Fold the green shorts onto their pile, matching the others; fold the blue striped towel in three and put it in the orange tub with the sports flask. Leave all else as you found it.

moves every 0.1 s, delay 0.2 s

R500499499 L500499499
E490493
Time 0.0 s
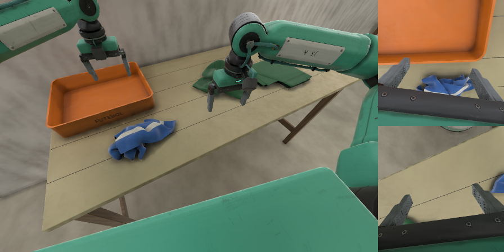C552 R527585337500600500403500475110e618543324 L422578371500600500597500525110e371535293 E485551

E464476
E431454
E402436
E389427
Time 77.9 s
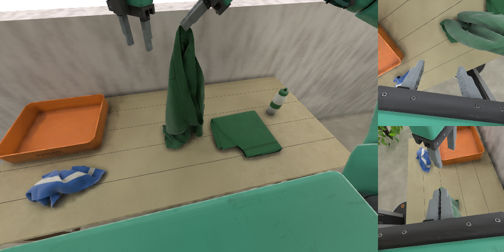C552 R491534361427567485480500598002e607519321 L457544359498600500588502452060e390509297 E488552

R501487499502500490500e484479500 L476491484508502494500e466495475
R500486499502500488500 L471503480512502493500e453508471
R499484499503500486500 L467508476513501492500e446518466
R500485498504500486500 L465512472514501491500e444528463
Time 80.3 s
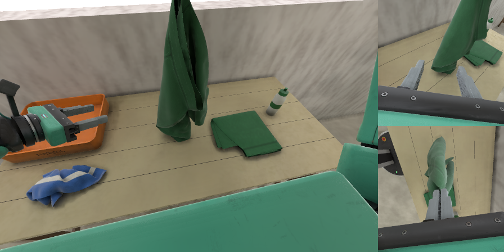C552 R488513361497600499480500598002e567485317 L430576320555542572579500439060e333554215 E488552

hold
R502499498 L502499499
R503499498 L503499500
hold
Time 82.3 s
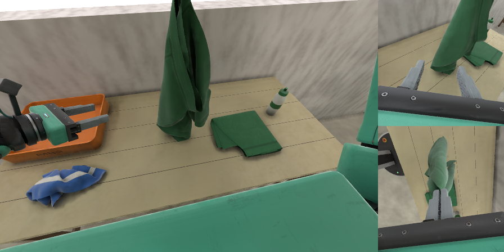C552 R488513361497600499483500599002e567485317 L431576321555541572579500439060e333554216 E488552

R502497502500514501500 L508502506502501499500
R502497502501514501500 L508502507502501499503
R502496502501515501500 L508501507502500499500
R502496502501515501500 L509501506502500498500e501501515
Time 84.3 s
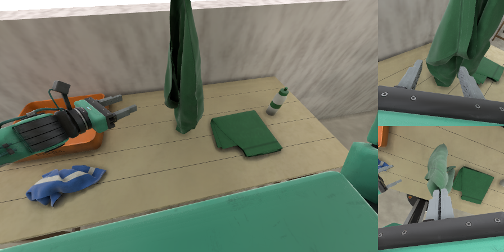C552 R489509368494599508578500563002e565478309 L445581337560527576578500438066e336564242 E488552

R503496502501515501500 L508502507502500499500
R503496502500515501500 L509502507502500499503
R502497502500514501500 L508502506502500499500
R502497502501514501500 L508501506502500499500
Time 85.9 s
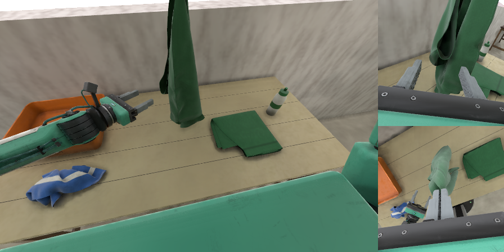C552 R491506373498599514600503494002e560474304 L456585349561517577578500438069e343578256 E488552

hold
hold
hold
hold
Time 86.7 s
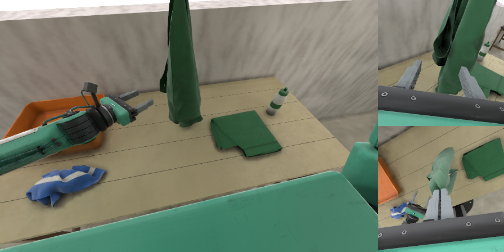C552 R491506373498599514600503494002e560474304 L456585349561517577578500438069e343578256 E488552

hold
hold
hold
hold
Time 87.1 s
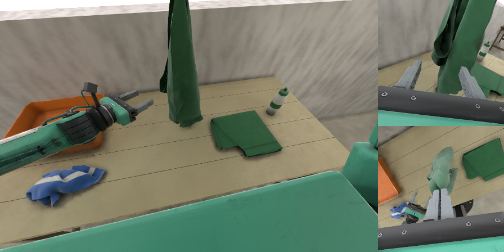C552 R491506373498599514600503494002e560474304 L456585349561517577578500438069e343578256 E488552

hold
hold
hold
hold
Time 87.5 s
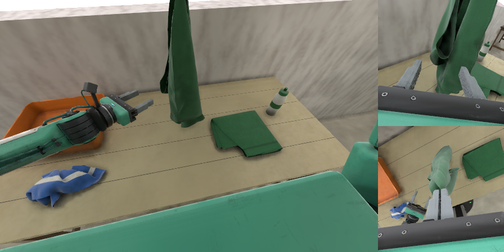C552 R491506373498599514600503494002e560474304 L456585349561517577578500438069e343578256 E488552

hold
hold
hold
hold
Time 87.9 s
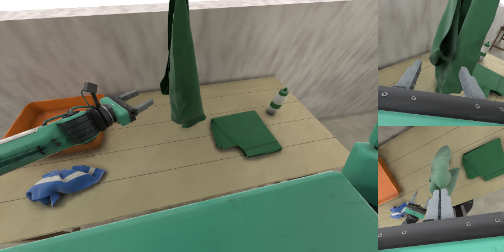C552 R491506373498599514600503494002e560474304 L456585349561517577578500438069e343578256 E488552

hold
hold
hold
hold
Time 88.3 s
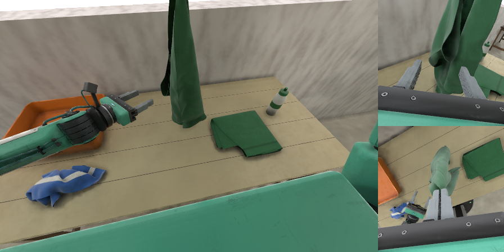C552 R491506373498599514600503494002e560474304 L456585349561517577578500438069e343578256 E488552

hold
hold
hold
hold
hold
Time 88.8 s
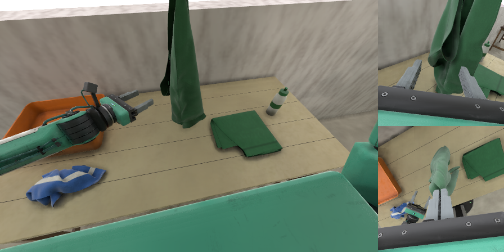C552 R491506373498599514600503494002e560474304 L456585349561517577578500438069e343578256 E488552

hold
hold
hold
hold
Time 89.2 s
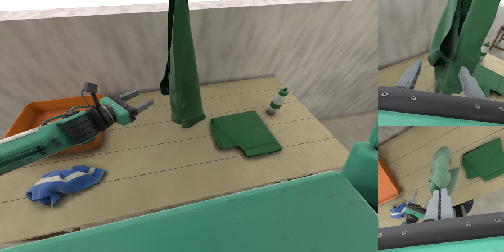C552 R491506373498599514600503494002e560474304 L456585349561517577578500438069e343578256 E488552

hold
hold
hold
hold
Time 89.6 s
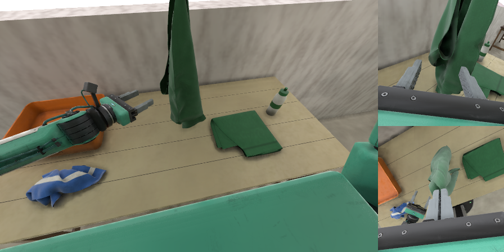C552 R491506373498599514600503494002e560474304 L456585349561517577578500438069e343578256 E488552

hold
hold
hold
hold
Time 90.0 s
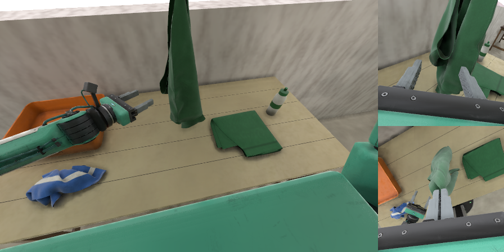C552 R491506373498599514600503494002e560474304 L456585349561517577578500438069e343578256 E488552

hold
hold
hold
hold
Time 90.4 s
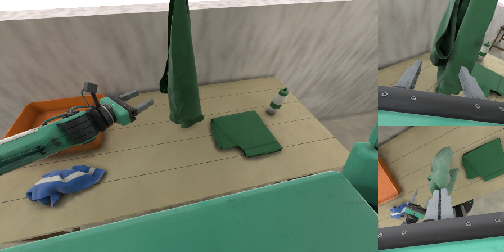C552 R491506373498599514600503494002e560474304 L456585349561517577578500438069e343578256 E488552

hold
L502499505501500500497
L503499512501500500491
L505500518500500500500
L507500520500500500494
L509499521
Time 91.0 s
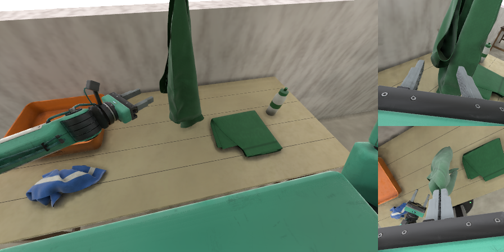C552 R491506373498599514600503494002e560474305 L456585352561517577578500438060e344579258 E488552

L509500521500500500496e511498521
L510500520e510497520
L511500519
L512502518
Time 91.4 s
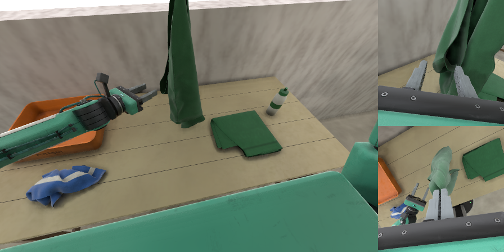C552 R491506373498599514600503494002e560474304 L460586363562517577578500437050e349579268 E488552

L513503518
L514504517
L515504516
L513503512
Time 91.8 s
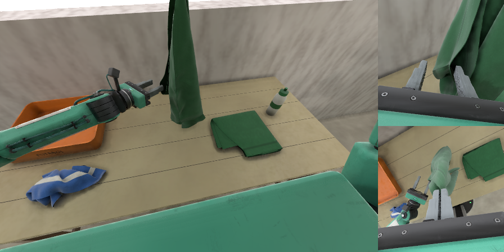C552 R491506373498599514600503494002e560474304 L465587371562517577578500437050e354580275 E488552

L510502507
L505501502
L502500500
hold
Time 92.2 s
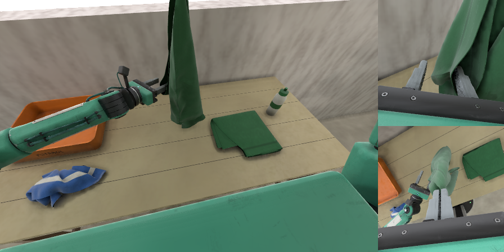C552 R491507373498599514600503494002e560474304 L469589374562517577578500437050e358582279 E488552

hold
hold
hold
hold
hold
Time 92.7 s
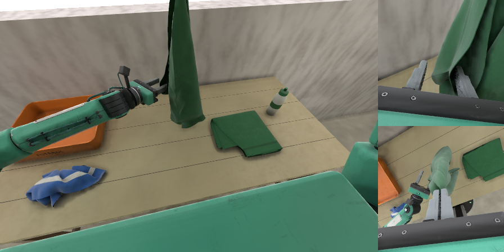C552 R491506373498599514600503494002e560474304 L469589375561517577578500438050e358582280 E488552

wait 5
L501499498500500500490
L502499498500500500474
L504499497
L505499497500500500482
L505499497
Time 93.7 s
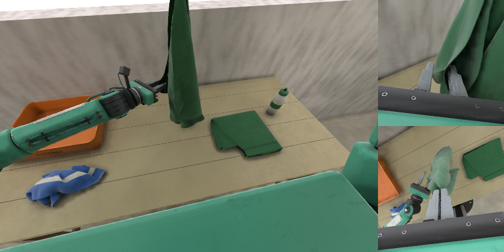C552 R491506373498599514600503494002e560474304 L470589374561517577578500438024e358583280 E488552

L504499497499500500495
L503499497
L503499497
hold
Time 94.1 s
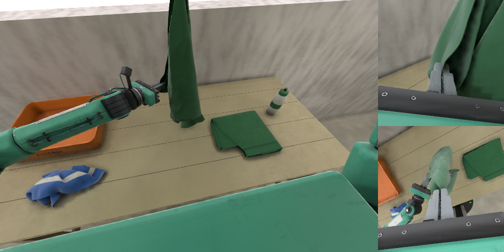C552 R491506373498599514600503494002e560474304 L471589374561517577578500438002e359583280 E488552

hold
hold
hold
hold
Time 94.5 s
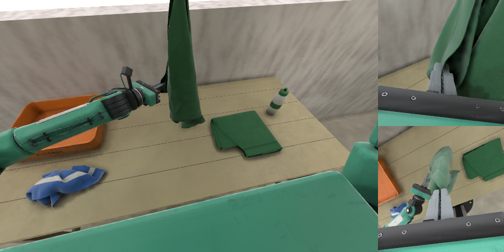C552 R491506373498599514600503494002e560474304 L472589373561518577578499438002e359583281 E488552

hold
hold
hold
hold
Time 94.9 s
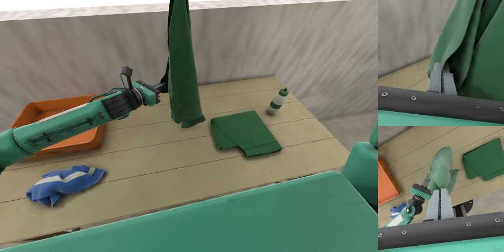C552 R491506373498599514600503494002e560474304 L472589373561518577578499438002e359583281 E488552

hold
hold
hold
hold
hold
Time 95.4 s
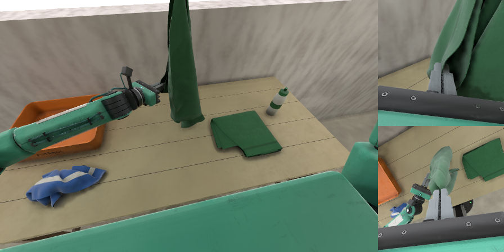C552 R491506373498599514600503494002e560474304 L472589373561518577578499438002e359583281 E488552

hold
hold
hold
hold
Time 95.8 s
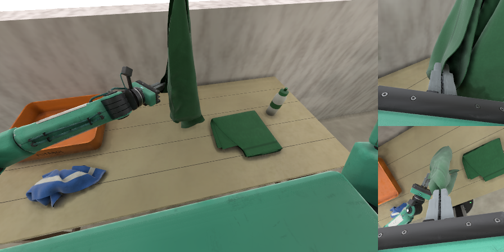C552 R491506373498599514600503494002e560474304 L472589373561518577578499438002e359583281 E488552

hold
hold
R501502499501497500500 L495497498498501502500
R501505500501493499500 L488494497497503504500
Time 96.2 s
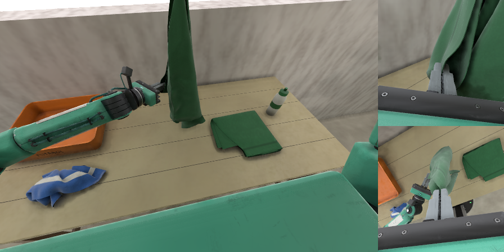C552 R491506373498599514600503494002e560474304 L472589373561518577578499438002e359583281 E488552

R502507502502489499500 L482491496495505506500
R502508503502487498500 L479489495493506507500
R502509503502486498500 L478488495492507508500
R502508503502486498500 L480488495492507508500
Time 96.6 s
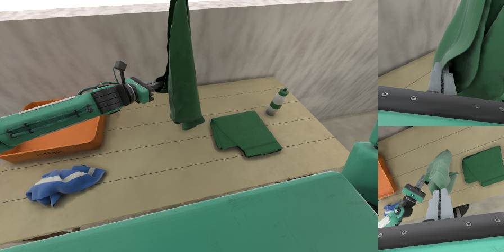C552 R491509374497599516600502506002e561475305 L466587372564526573575501434002e355572280 E488552

R502507502502488499500 L483489496493506507500
R502506502502490499500 L488491496494505506500
R502505502502490499500 L489491497495504505500
R502504502501489499500 L487489499496504506500
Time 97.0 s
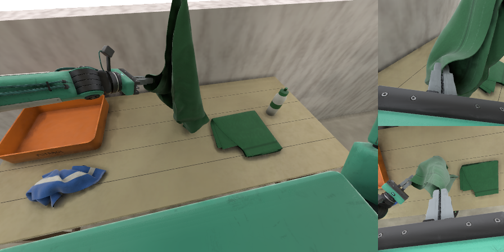C552 R491514376497598518596498527002e564477308 L457582371567540563568501427002e354531276 E488552

R502505502501489498500 L484488499495504506500e546422498
R503505502502489498500 L485487498494505507500e531451495
R501505502502488499500 L485489497493505507500e516475495
R500504503502487498500 L485489497494505508500e508486495
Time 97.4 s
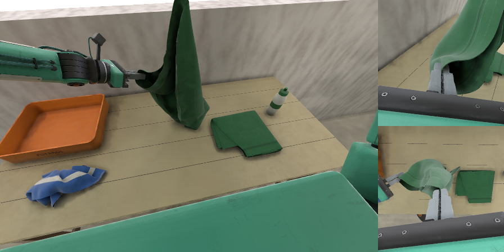C552 R491516377497598519592496540002e565478309 L450578371567548557564501424002e366505275 E488552

R501504504503487498500 L485488498496505509500e506489495
R502504505503487497500 L484486499497505512500e507489495
R504504505503486497500 L485483500498506513500e507489495
R503503505504486497500 L485482501499506514500e508489497
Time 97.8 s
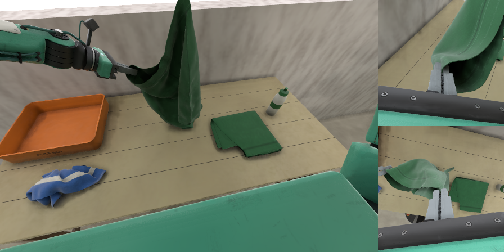C552 R492518380495597522583491556002e567480311 L444573370564560548558503419002e371496271 E488552

R503503506504486497500 L484482501499506514500e510489498
R503503505504486497500 L485482501499505513500e511489499
R503503506504486496500 L485482501499505513500e512490500
R503502506504486496500 L486480501499506513500e512490501
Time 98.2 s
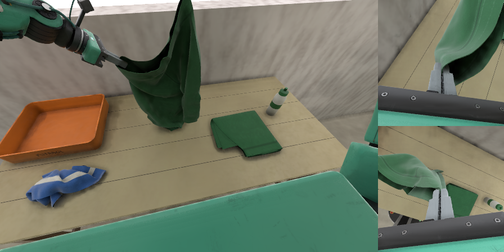C552 R493520383495597526569485571002e569482312 L437566371554573541550512414002e374490268 E488552

R502503505504487497500 L487480501499506514500e511493502
R502502505504486497500 L488479502499506514500e508496503
R502502505503486497500 L488479501499506513500e507498504
R501502504503486497500 L489480501499505513500e506498505
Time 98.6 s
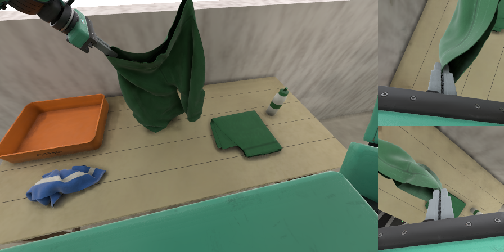C552 R494522386494595531550476583002e571484314 L430557372540584536538520410002e379485267 E488552

R501503503504486496500 L489480501500504513500e506499505
R501502502504486496500 L490479501501503512500e506498504
R501502502504487496500 L491478500501501511500e505498502
R500502502504487495500 L492478501502500511500e505498502
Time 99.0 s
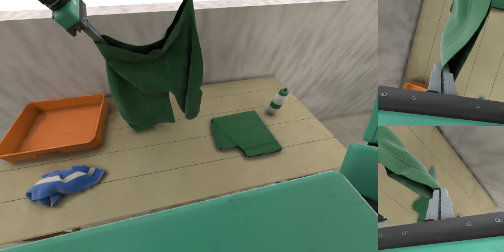C552 R494524388493594534530470590002e573486315 L425548373526591533528526407002e381484267 E488552

R499503502504487495500 L492478501503499511500e504498502
R499502502503487495500 L492477501503499511500e504498502
R500502501503486495500 L492477501503499511500e505498502
R500502501504486495500 L493477501503499511500e505499503
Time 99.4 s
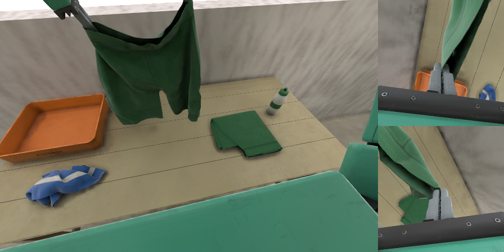C552 R493525389493593537513464592002e574487316 L422541374513593536525532408002e382483267 E488552

R501502501504487495500 L494477500503499511500e505499503
R501501501504487495500 L494477500503499510500e505499504
R500501500503490496500 L496481500503499508500e504500504
R500500499502493497500 L497487500502499506500e503501505
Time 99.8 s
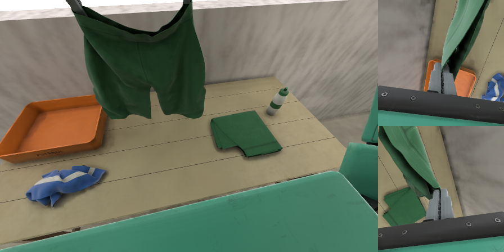C552 R493527391492591540492459591002e575488317 L418531375498592540520539410002e383481266 E488552

L498493499e502502505
hold
hold
hold
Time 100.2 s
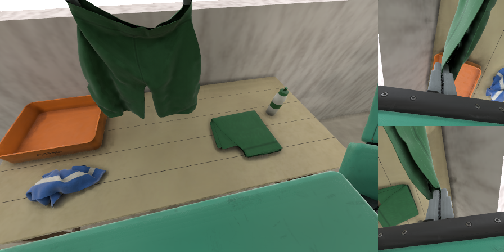C552 R493527391492591542482458589002e576489317 L417527375491591541519542411002e384481267 E488552

hold
hold
hold
R500499499
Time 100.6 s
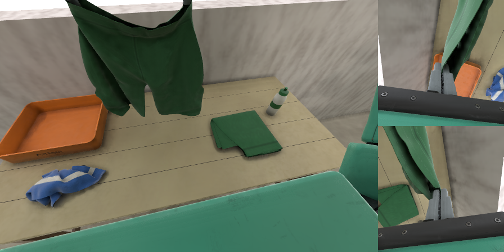C552 R493527391492591542483458589002e575488317 L417527375491591541519542411002e384481267 E488552

hold
R500499498500499500500
hold
hold
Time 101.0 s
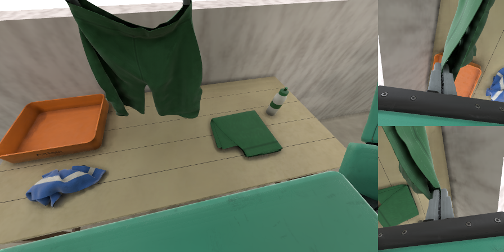C552 R493527391492591542482458589002e575489317 L417527375491591541519542411002e384481266 E488552

hold
hold
hold
hold
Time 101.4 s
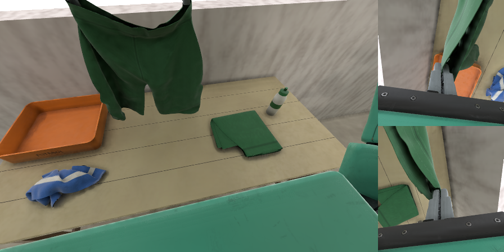C552 R493527391491591541482458589002e575489317 L417527375491591541519542411002e384481266 E488552

hold
hold
hold
hold
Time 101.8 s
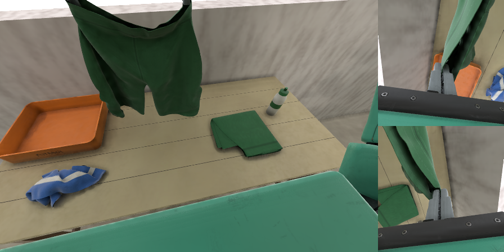C552 R493527391491591541482458589002e576489317 L417527375491591541519542411002e384481266 E488552

hold
hold
hold
hold
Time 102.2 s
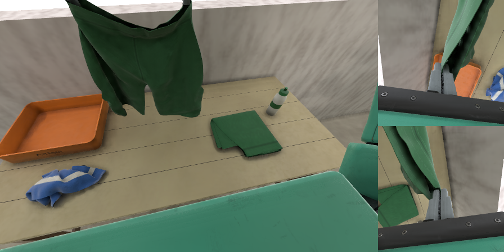C552 R493527391491591541482458589002e576489317 L417527375491591541519542411002e384481266 E488552

hold
hold
hold
hold
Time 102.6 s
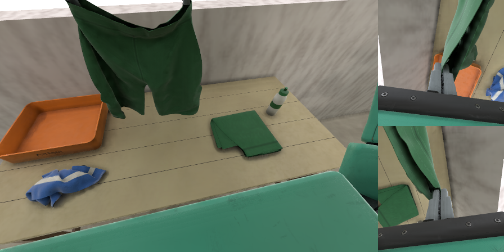C552 R493527391491591541482458589002e576489317 L417527375491591541519542411002e384481266 E488552

hold
hold
hold
hold
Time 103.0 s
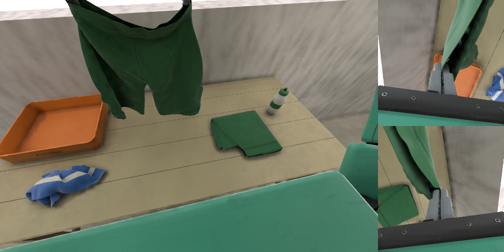C552 R493527391491591541482458589002e576489317 L417527375491591541519542411002e384481266 E488552

hold
hold
hold
hold
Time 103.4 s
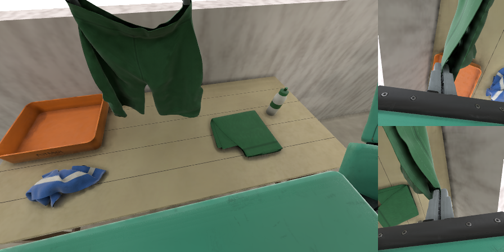C552 R493527391491591541482458589002e576489317 L417527375491591541519542411002e384481266 E488552

hold
hold
hold
hold
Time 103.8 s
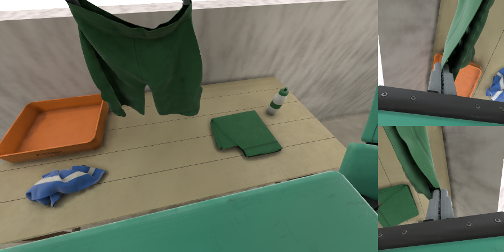C552 R493527391491591541482458589002e576489317 L417527375491591541519542411002e384481266 E488552

hold
hold
R501501503501500500500 L499500503501500501500
R501503509 L497502508e497509512
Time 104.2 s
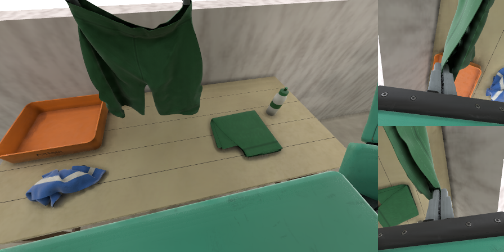C552 R493527391491591541482458589002e576489317 L417527375491591541519542411002e384481266 E488552

R501505514502500500500 L496505512502500501500e493516516
R500506517 L494507515e492519517
R500507517502500500500 L493507516502500500500e494519517
R501505516503500501500 L494506515503500500500e497514516
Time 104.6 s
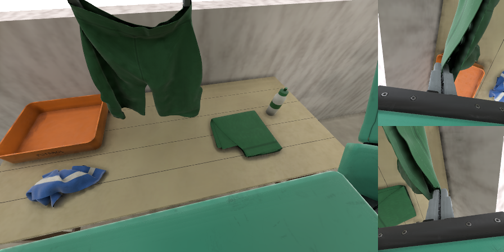C552 R493529396491590543482456588002e574490319 L416529379490590543518544412002e383484270 E488552

R501506516 L494506515503500501500
R502505516502500500500 L495505515503501501500
R501506517503500500500 L495506515
R500506517 L494507516502500501500
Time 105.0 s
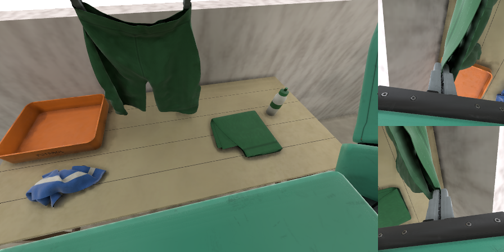C552 R493532403490589545482454587002e573493321 L413532387490589545518546413002e381490275 E488552

R500506517502500500500 L494507516503500501500
R501506516503500501500 L494505515
R501504512 L495504511502500500500
R502502508 L497502507
